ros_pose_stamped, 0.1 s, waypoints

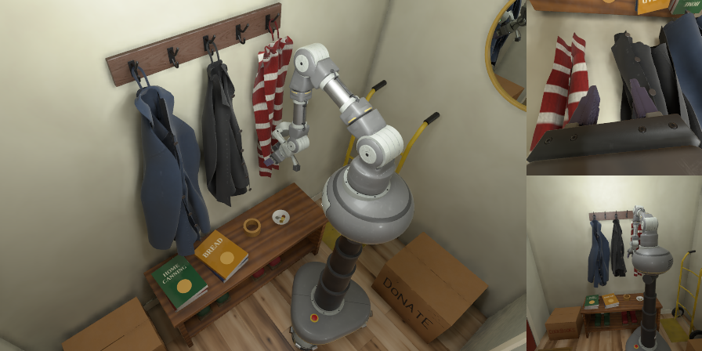R 395 -240 682, 49 -30 -82, 51 86 -1, 51. Camera 305 847 1839, 7 -65 -76, -99 -14 2
pose: {position: {x: 0.3953, y: -0.2396, z: 0.6822}, orientation: {x: 0.253, y: 0.919, z: -0.084, w: 0.290}}
gripper: {position: 0.0511}

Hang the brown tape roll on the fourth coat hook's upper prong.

pose: {position: {x: 0.3914, y: -0.2429, z: 0.6331}, orientation: {x: 0.217, y: 0.929, z: -0.082, w: 0.288}}
gripper: {position: 0.0471}
